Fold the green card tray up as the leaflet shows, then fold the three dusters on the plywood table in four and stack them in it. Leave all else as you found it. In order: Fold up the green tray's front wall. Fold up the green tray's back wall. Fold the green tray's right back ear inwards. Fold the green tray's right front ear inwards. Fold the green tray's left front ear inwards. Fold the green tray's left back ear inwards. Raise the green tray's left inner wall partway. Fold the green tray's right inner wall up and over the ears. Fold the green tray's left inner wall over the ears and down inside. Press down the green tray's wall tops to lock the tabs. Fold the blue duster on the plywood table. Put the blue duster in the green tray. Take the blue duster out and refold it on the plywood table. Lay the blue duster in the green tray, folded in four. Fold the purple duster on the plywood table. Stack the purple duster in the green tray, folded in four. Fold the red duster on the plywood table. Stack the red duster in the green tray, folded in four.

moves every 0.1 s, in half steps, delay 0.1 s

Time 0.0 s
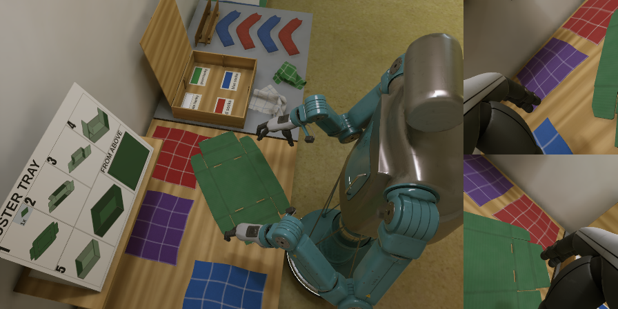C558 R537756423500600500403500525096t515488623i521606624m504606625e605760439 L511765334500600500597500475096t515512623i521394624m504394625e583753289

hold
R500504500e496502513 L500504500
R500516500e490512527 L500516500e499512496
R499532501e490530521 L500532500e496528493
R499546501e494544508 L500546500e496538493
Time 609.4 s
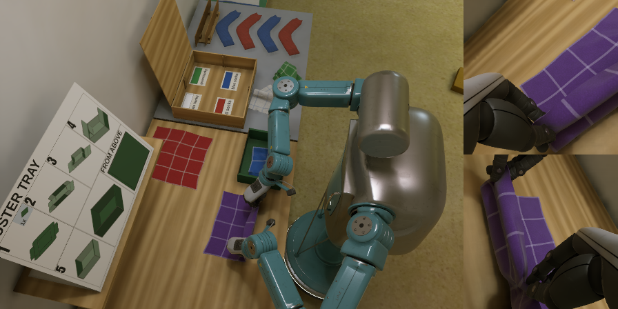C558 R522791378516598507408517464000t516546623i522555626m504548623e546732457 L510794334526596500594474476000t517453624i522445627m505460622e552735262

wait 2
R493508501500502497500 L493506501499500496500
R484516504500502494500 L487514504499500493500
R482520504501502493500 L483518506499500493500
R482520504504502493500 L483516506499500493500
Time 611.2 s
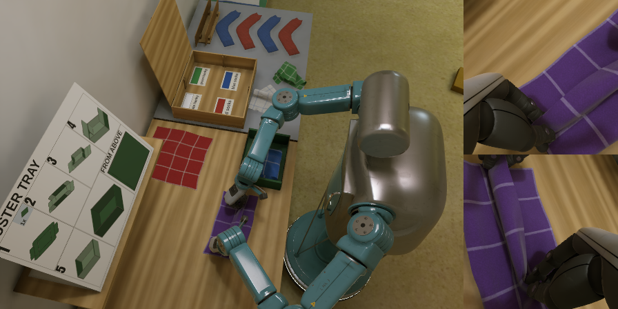C558 R507802382533594511411535471000t516546623i522555626m504548623e547739448 L497803337543590496588457478000t517453624i522444627m505459622e540744274

R475508506501502496500 L479506504
R475508506500504497500 L479506504499500499500
R476510504 L477506506499500499500
R476510507501502499500 L479506504
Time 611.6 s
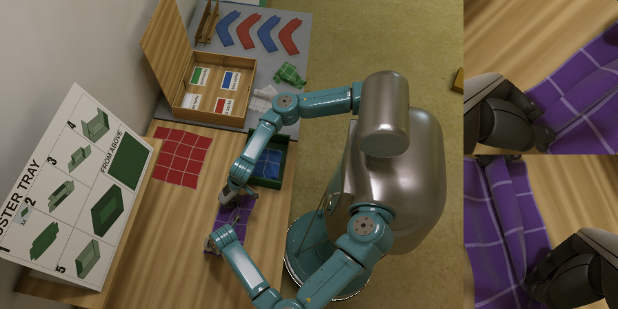C558 R502804383537592511412539473000t516546623i522555626m504548623e547740445 L492804338545589496587455478000t517453624i522444627m505459622e537745278

R476508507501502499500 L477504506500500497500
R477506506501502499500 L480504506
R486504503501502499500 L487502504
R494500500
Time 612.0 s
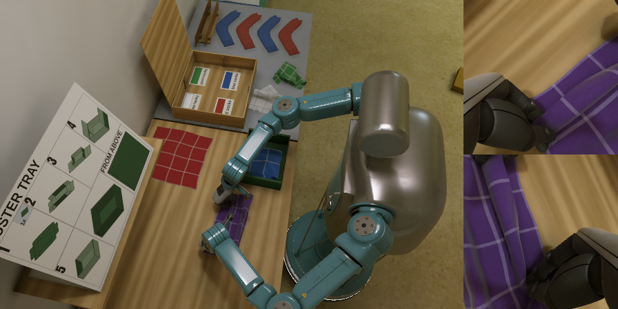C558 R497806384538592511412540475000t516546623i522555626m504548623e547740441 L488805339547588495586453478000t517453624i522444627m505459622e535747282

hold
hold
hold
Rt502518491i498483492m500496498 Lt501479490i498522491m500500499
R499498501t500499498i499499497m500510501 L497498500t499500498i499505497m499485503
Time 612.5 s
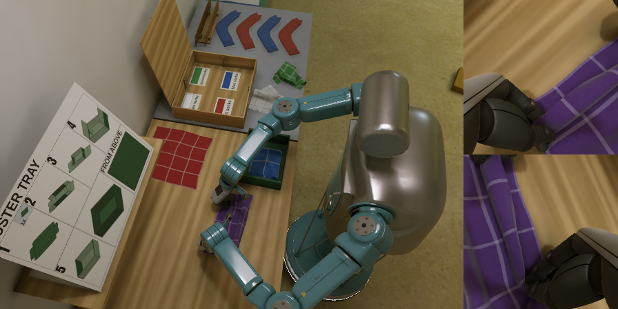C558 R497806384539592511412540476000t516546623i522555626m504548623e547740440 L487806340546588495586454478000t517453624i522444627m505459622e535747282

R499496501t499477502i499518500m500522502 L497496500t499518501i500485499m499468505
R499494501t498473502i498519500m500526502 L499494501t499526501i500480498m499466505
R497496500t499471502i498521500m500520501 L499496501t499529501i500479498m500473501
R497496500t499485500i499510500m500511500 L497496500t499520500i500488499m501486499
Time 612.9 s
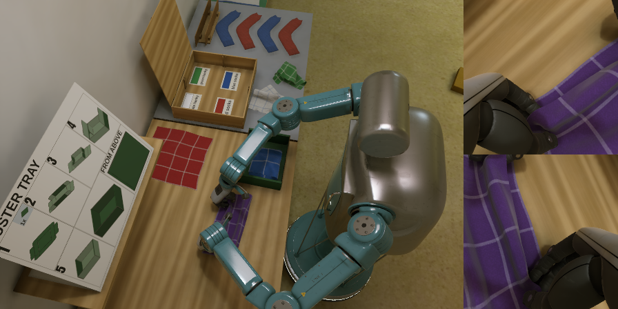C558 R496805385539592511412540476023t516530624i522568626m504567625e547740440 L487805340546588495586454478017t516466624i521433626m504434626e534746282

Rt500494500 L497496500t499510500i500496500m501492499
R500496500t500499500 L499496501m500498500
R499496501 L499496501m500501500
R499496501
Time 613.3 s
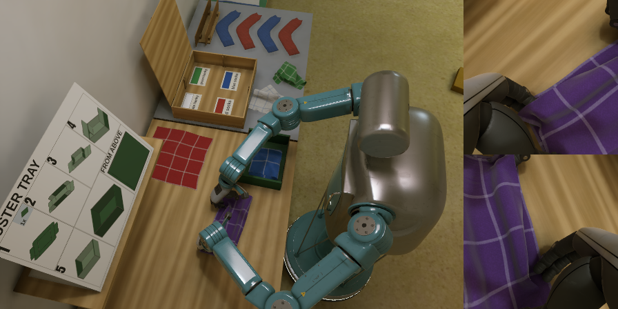C558 R496804385539592511412540476048t515516624i521578626m504578625e547739440 L487804340546588495586454478049t515485625i521422625m505420625e534746282

R499496501 L499496499t500499500
R499496501 L497496500m500501500
R497496500 L499494501
R497494500 L499494501500502500500e494490500
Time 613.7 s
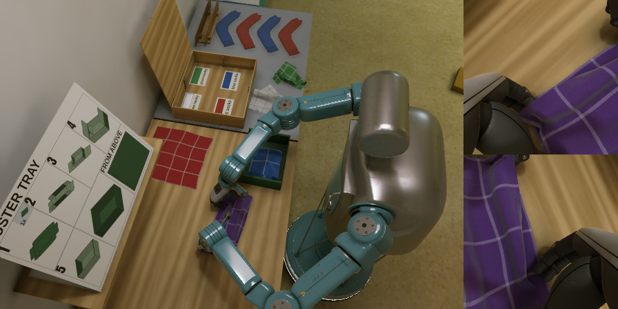C558 R496803385539592511412540476048t515516624i521578626m504578625e546739440 L486803340547588495586454478048t515484625i521422625m504422625e534746282

R499486499497500503500 L496484501500504503500
R499478501496498507500 L496476501500508508500
R499476501497496511500 L497472503501512513500
R503476500497494511500 L499474501501514513500
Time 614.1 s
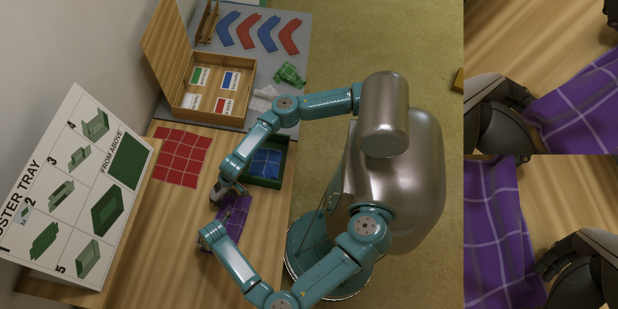C558 R495801385536593510411538475048t515516624i521578626m504578625e546738442 L485800340544590494586456475047t515484625i521422625m504422625e533744282

R504478499496492510500 L501478501500514511500
R506478500496490510500 L501480504500514511500
R508478497496488510500 L503480506500516511500
R511478497496486510500e500486528 L504480507500518511500
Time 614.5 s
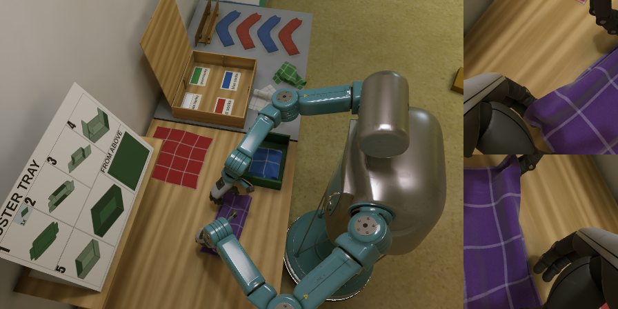C558 R496796385528595510410530469048t515516624i521578626m504578625e546736448 L485795341535593490587464466047t515484625i521422625m504422625e534742279

R514480497496486510500 L504482510500516511500
R516484499496488510500 L503484508501514510500
R510490499497492506500 L503490506501510507500
hold
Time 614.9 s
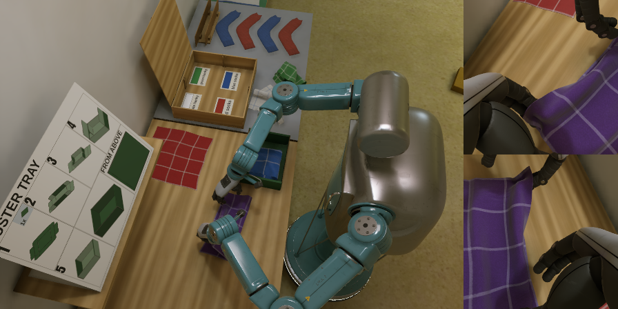C558 R498792384520598509411522459048t515516624i521578626m504578625e546734454 L486792342526596487585471456047t515484625i521422625m504422625e535741278

L500502500
hold
hold
hold
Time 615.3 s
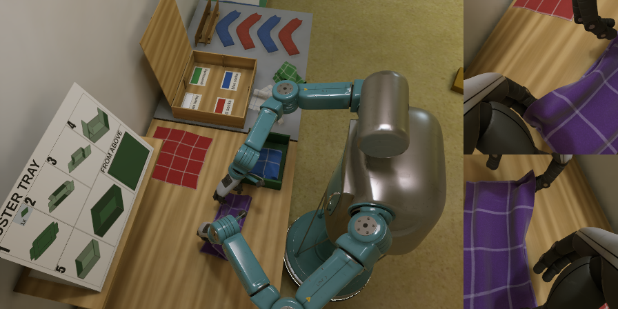C558 R498791384519598509412521458048t515516624i521578626m504578625e546734454 L486791342524596487585473454047t515484625i521422625m504422625e536741277

L497502500t500495500i500505500m500505500
L494502500
L493502501t500495500i500505500m500505500
L493502501t500495500i500505500m500505500
L494504500t500495500i500505500m500504500
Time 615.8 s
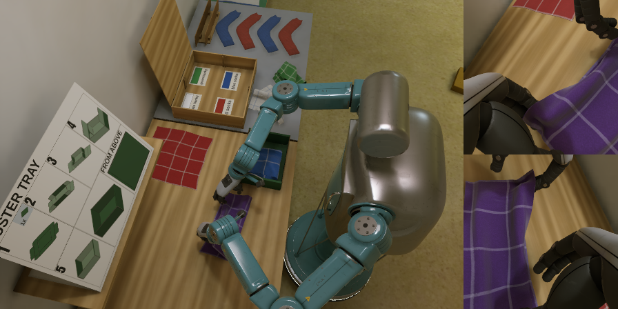C558 R498791384519598509412521458048t515516624i521578626m504578625e546734454 L485792342524596487585472454039t515480625i521426625m504427625e535741278

L496504501t500495500i500505500m500504500
L494502503t500495500i500505500m500504500
L494502503t500495500i500505500m500504500
L494502503t500495500i500505500m500504500
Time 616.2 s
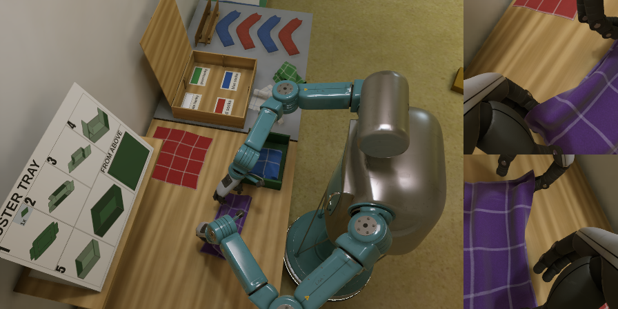C558 R498791384519598509412521458048t515516624i521578626m504578625e546734454 L484792343524596487585472454028t515475625i521432625m504432625e535741279

L494504503t500495500i500505500m500504500
L493504501t500495500i500506500m500504500
L493502501t500495500i500506500m500505500
L494502503t500494500i500506500m500505500
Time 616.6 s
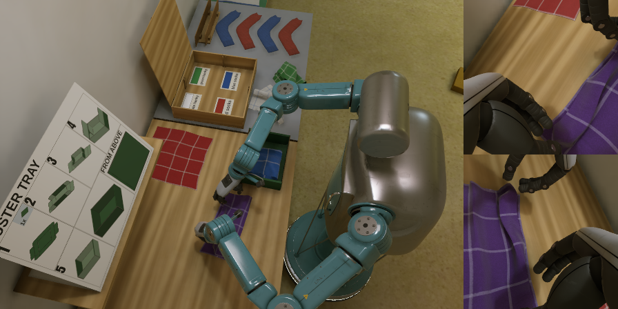C558 R498791384519598509412521458048t515516624i521578626m504578625e546734454 L482793343524596487585472454015t516468625i521439626m504437625e534742280

L494502503t500494500i500506500m500505500
L496504501t499494500i500506500m500505500
L496502501t499494499i500506499m500505500
L496502501m500505500
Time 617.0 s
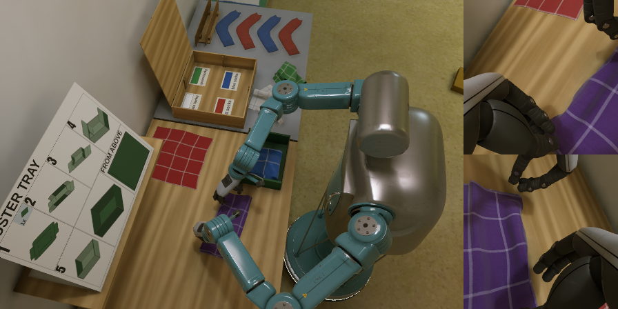C558 R498791384519598509412521458048t515516624i521578626m504578625e546734454 L481793344524596487585472454004t516462625i521445626m504443625e534742280

L496502501i500501500m500502500
Lt501492497i499505498m500501499
Lt501495499i500504499m500499500
Lt501494498i500505498m500500499
